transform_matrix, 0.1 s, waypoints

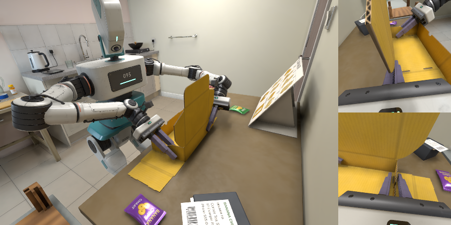R 540 -130 27, 81 8 -58, 10 -99 0, 22. L 560 82 34, 7 -80 -59, -100 -9 0, 3. Camera 849 -502 451, -59 67 -45, 78 63 -7
right matrix: 0.575 0.101 0.812 0.540 0.061 -0.995 0.081 -0.130 0.816 0.003 -0.579 0.027; gripper: 0.022
left matrix: 0.053 -0.996 0.070 0.560 -0.591 -0.088 -0.802 0.082 0.805 0.001 -0.593 0.034; gripper: 0.003

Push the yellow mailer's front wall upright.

right matrix: 0.570 0.102 0.815 0.543 0.061 -0.995 0.082 -0.129 0.819 0.003 -0.573 0.027; gripper: 0.016
left matrix: 0.059 -0.996 0.062 0.558 -0.587 -0.085 -0.805 0.081 0.807 0.011 -0.590 0.031; gripper: 0.000
